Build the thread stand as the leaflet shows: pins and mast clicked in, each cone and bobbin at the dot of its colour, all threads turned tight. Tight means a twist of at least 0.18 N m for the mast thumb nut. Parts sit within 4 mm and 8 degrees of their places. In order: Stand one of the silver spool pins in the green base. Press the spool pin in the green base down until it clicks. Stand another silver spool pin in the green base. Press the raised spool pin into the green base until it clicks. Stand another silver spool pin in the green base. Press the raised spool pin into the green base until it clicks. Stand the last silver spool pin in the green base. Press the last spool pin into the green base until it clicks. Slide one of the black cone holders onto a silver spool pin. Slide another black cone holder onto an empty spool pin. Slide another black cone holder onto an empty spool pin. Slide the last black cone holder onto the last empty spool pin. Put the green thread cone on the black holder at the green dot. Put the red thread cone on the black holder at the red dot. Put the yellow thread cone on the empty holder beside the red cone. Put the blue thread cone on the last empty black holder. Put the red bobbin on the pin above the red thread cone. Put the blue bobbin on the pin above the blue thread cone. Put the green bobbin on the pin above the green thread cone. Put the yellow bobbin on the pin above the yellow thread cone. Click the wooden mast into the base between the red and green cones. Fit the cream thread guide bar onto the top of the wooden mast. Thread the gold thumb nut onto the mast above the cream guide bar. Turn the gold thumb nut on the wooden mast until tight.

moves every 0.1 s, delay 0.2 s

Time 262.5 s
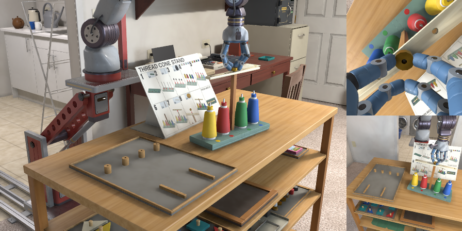C518 R559568609500600501401500510017t518484646i518517646m482505642r482495642e484459644

R499500500500493500500t500499500i500500499
R496500500500475500500i500500499m500500499r500500499
R492500499500455500500t500497500i500502500m500502500r500498500
R491500498500443500500t500494500i500505500m500510502r500490502
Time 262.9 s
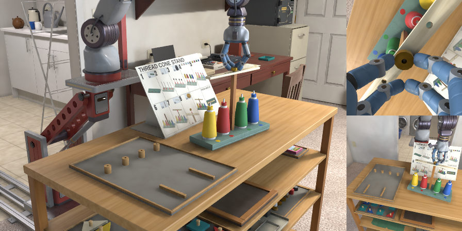C518 R559568609500600501402500520022t518482646i518519646m482507642r482493642e484459644

R492500497500441500500t500493499i500506500m500513503r500487503
R493500495500440500500t500496500i500503500m500512503r500488503
R493500493500440500500t500500501m500508502r500492502
R495500492500440500500t500502501i500499501
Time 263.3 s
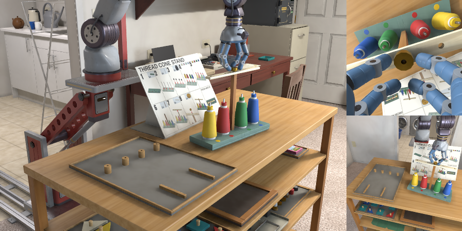C518 R556568608500600501412500452032t518476646i518524646m482515644r482485644e482458644

R497500492500440500500m500503501r500497501
R499500491500440500500
R500500490500440500500
R502500491500440500500
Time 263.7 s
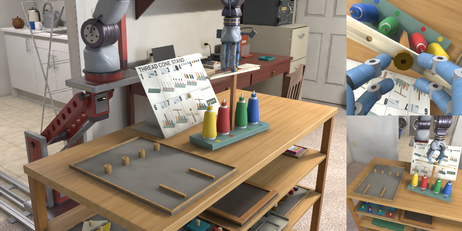C518 R554568606499600501476501403032t518476647i518524647m482523646r482477646e481458643

R505500492500440500500
R507500493500440500500
R507500494500440500500
R508500496500441500500
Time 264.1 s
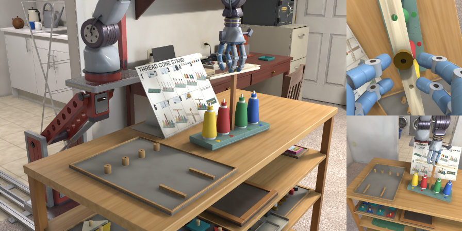C518 R555568602499600501556501417032t518476647i518524647m482524646r482476646e482459641

R509500498500441500500
R510500500500440500500
R509500502500440500500
R508501504500440500500
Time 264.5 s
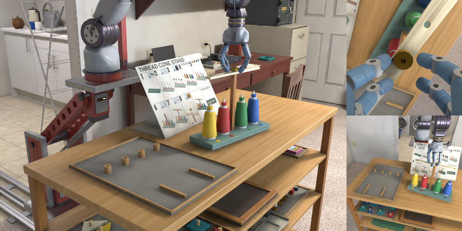C518 R558568600499600501599501485032t518476647i518524647m482524646r482476646e484461640

R508500505500440500500
R507500506500440500500
R505500507500440500500
R503500508500440500500
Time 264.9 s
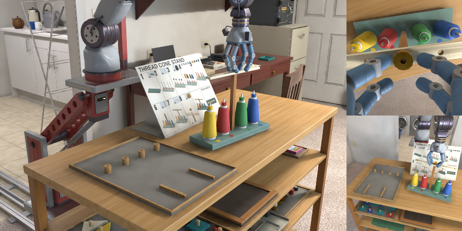C518 R561568601499600501578500563032t518476647i518524647m482524646r482476646e486463640

R501500509500441500500
R499500510500441500500
R498500509500440500500t500503499i500498499m500499500r500501500
R496500508500440500500t500506499i500494499m500496500r500504500
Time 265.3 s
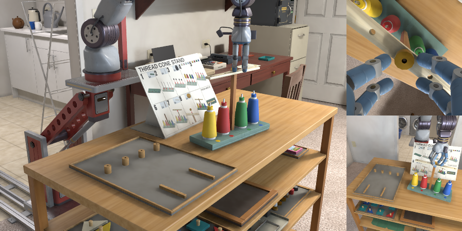C518 R563568604499600500506500600032t518476647i518524647m482524646r482476646e487463641

R495500507500444500500t500505500i500495500
R496500505500462500500t500504500i500496500m500496500r500504500
R498499502500483500500t500499500i500499500m500496500r500504500
R500500500500495500500i500501500m500496500r500504500
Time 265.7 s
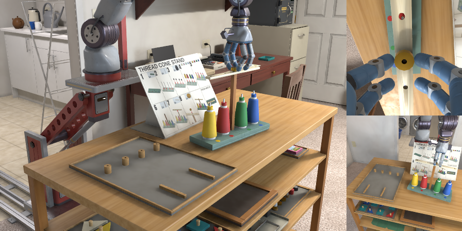C518 R562568607499600500438499579024t518480646i518521646m482522646r482478646e486461643

R500500500m500496500r500504500
R500500500500499500500t500509497i500487496m500490496r500510496
Rt500518493i500475489m500479490r500521490
Rt500523490i500467484m500473485r500527485
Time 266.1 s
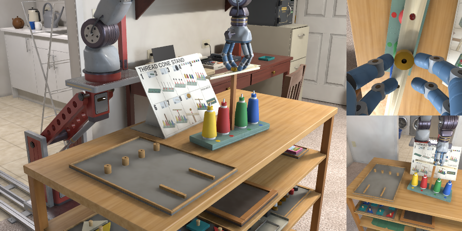C518 R561568608499600500421499561025t518480646i518521647m482516646r482484646e486461643

Ri500469484m500481489r500519489
Rt500523490i500468484
Rm500482491r500518491
hold
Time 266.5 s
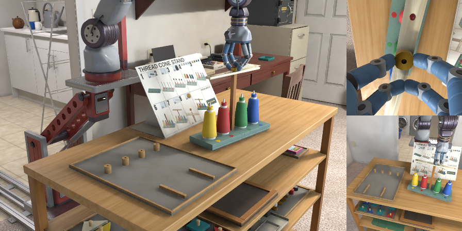C518 R561568608499600500420499560019t518483646i518518646m482505641r482495641e485461643

R501499499500512500500
R504500496500535500500
R505500493500553500500
R504500492500560500500
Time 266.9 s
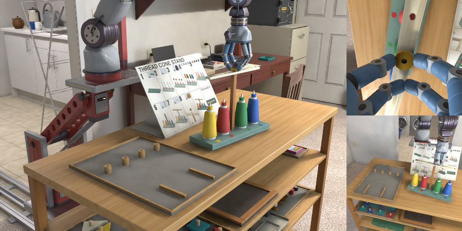C518 R561568608500600500423499564018t518483646i518518646m482505642r482495642e486461643

R502500491500560500500
R501500491500561500500
R499500491500561500500
R497499491500561500500
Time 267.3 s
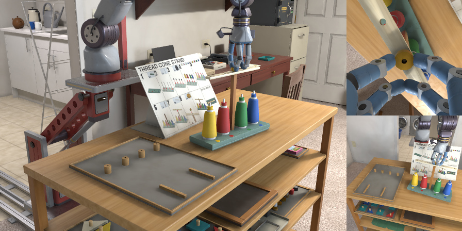C518 R563568605500600500490500599018t518483646i518518646m482505642r482495642e487462642

R495499492500560500500
R494500493500560500500
R493500495500561500500
R492500497500561500500
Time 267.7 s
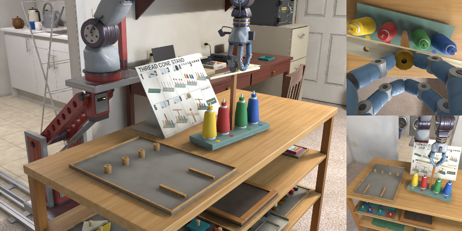C518 R562568601499600500567500574018t518483646i518518646m482505642r482495642e487463640

R491499499500561500500
R491499500500560500500
R491500502500561500500
R492500504500561500500
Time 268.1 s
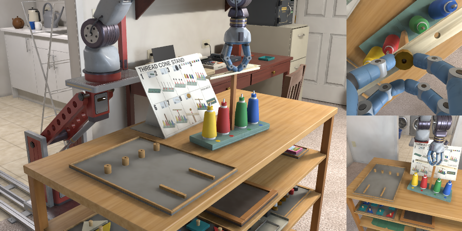C518 R558568600499600500600501499018t518483646i518517646m482505642r482495642e485461640

R493500506500561500500
R495500507500560500500
R496499508500560500500
R498499509500561500500
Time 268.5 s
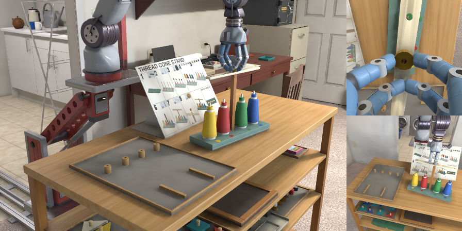C518 R555568602499600501566501425018t518483646i518517646m482505642r482495642e482459641

R500500509500561500500
R502500509500561500500
R503500508500561500500
R505500507499561500500
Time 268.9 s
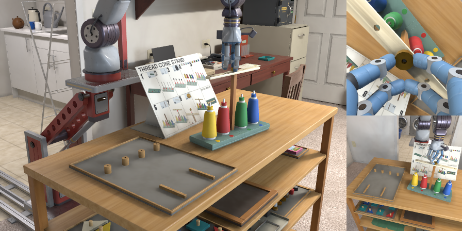C518 R554568605499600501488501401018t518483646i518517646m482505642r482495642e481458642

R506500506499561500500
R508500505500560500500
R509500503500560500500
R509500501500561500500
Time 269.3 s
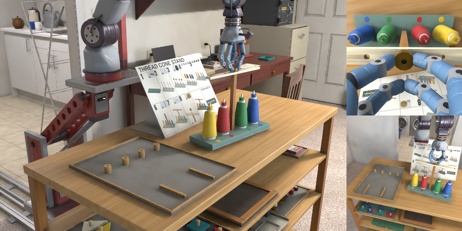C518 R556568608499600501418500443018t518483646i518517646m482505642r482495642e482458644

R507499500500548500500t500512495i500483494m500491495r500509495
R504500500500525500500t500499500i500499500m500499500r500501500
R501500500500506500500i500500499m500501500r500499500
R499500500500498500500i500500499
